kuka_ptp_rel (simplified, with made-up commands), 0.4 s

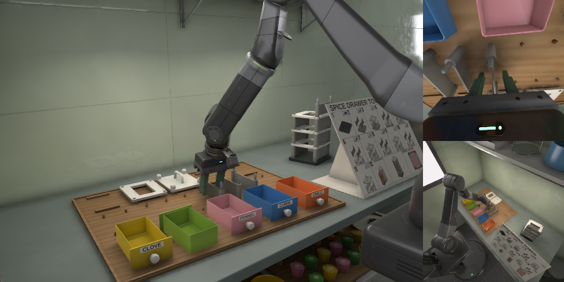R joints -25 55 89 -21 23 48, 616 156 39, 28 -2 -96, 8 100 0, 40. Torso joints 515. Base. Camera -141 702 410, 79 -57 -24, -59 -80 -3

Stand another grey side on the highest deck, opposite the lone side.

PTP_REL {A1 0.01, A2 0.04, A3 -0.24, A4 0.36, A5 0.36, A6 -0.24}
GRIP(0.0)
